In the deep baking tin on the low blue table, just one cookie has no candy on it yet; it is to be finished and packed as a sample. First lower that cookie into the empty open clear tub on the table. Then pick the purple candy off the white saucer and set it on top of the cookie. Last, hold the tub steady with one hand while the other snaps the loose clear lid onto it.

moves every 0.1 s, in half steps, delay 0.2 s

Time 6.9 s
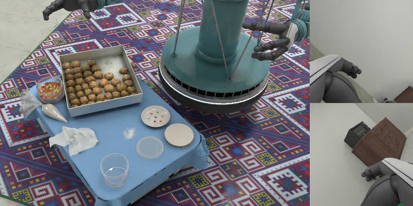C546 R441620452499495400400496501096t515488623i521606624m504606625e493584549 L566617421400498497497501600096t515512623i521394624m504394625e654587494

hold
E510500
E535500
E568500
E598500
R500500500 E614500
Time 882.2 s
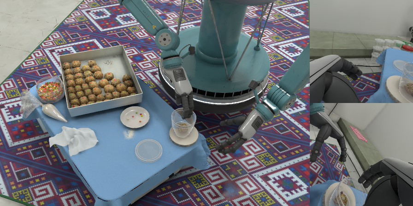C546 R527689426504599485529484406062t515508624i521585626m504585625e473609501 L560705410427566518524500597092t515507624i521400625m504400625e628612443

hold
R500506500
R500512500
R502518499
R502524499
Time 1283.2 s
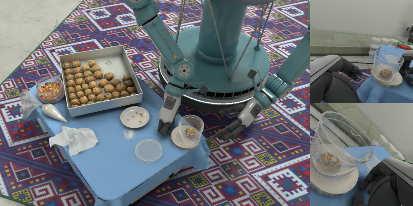C546 R516715424497600499452497412002t517534606i518560608m506543574e492613475 L562705424427565518524501597092t515506625i521399625m504400625e631612454

hold
R500502500
hold
hold
R500502500
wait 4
R500500500
R502500499i500500501
hold
hold
hold
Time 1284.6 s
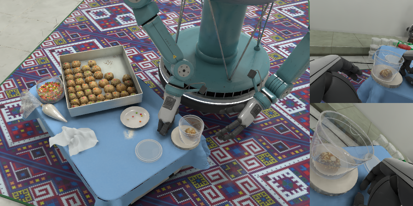C546 R516715424497600499452497412002t517534606i518560608m506543574e492613476 L562705424427566518524501597092t515506625i521399625m504400625e631612454

R502502499
R502504499
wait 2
Ri499501501
hold
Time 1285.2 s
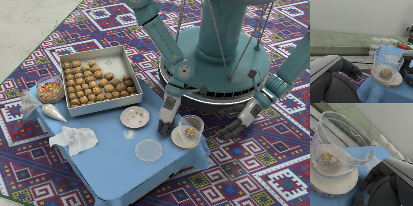C546 R516715424497600499452497412002t517534606i518559608m506543574e492613475 L562705424427566518524501597092t515506625i521399625m504400625e631612454

hold
R501502502
R501500502
hold
R498500501i499501501
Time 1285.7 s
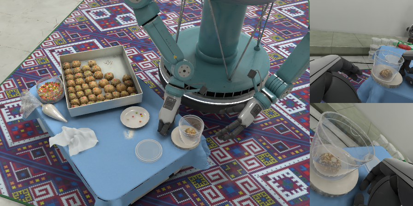C546 R516715424497600499452497412002t517535606i518560608m506543574e492613475 L562705424427566518524501597092t515506625i521399625m504400625e631612454

hold
R498502501
hold
R500504500
hold
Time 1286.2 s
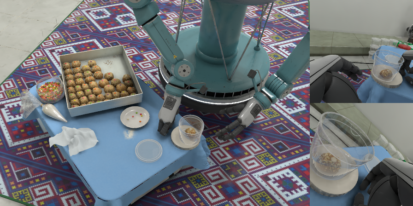C546 R516715424497600499452497412002t517534606i518560608m506543574e492613476 L562705424427566518524501597092t515506625i521399625m504400625e631612455

hold
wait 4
R501500502
hold
R498500501
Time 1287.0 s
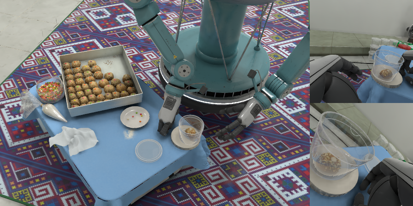C546 R516715424497600499452497412002t517534606i518560608m506543574e492613476 L562705424427566518524501597092t515506625i521399625m504400625e631612454

hold
R498502501i500501500
R500504500
hold
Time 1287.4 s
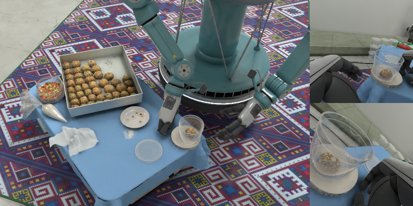C546 R516715424497600499452497412002t517534606i518560608m506543574e492613476 L562705424427565518524501597092t515506625i521399625m504400625e631612455

hold
Ri499500500
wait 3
Rt500504500i500496500
hold
Ri500496500
Ri500496500
